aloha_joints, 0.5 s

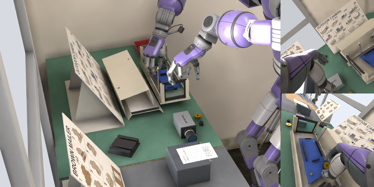R joints 109 54 -105 110 65 -40 27, 505 -139 35, -1 -1 -100, 78 63 -1, 29, tips 15 24 124, 24 69 125, 6 69 125, -10 40 66. L joints 134 54 -115 128 58 -68 82, 474 156 146, 0 0 -100, -100 1 0, 75, tips 15 -2 125, 24 -92 126, 6 -92 125, -10 -40 66. Torso joints 461. Base. Camera 908 1471 959, -17 -83 -53, -97 24 -6
[2.346, 0.937, -1.999, 2.239, 1.018, -1.191, 1.436, 0.78, 0.015, -0.002, 0.125, 0.024, -0.092, 0.126, 0.006, -0.092, 0.125, -0.010, -0.040, 0.066, 1.901, 0.946, -1.838, 1.911, 1.137, -0.693, 0.477, 0.30, 0.015, 0.024, 0.124, 0.024, 0.069, 0.125, 0.006, 0.069, 0.125, -0.010, 0.040, 0.066, 0.461, 0.000, 0.000, 0.000]

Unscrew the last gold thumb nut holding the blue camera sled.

[2.346, 0.936, -1.999, 2.239, 1.018, -1.191, 1.436, 0.78, 0.015, -0.002, 0.125, 0.024, -0.092, 0.126, 0.006, -0.092, 0.125, -0.010, -0.040, 0.066, 1.676, 0.749, -1.577, 2.005, 0.652, -1.519, 1.652, 0.30, 0.015, 0.025, 0.124, 0.024, 0.069, 0.125, 0.005, 0.068, 0.125, -0.010, 0.040, 0.066, 0.461, 0.000, 0.000, 0.000]
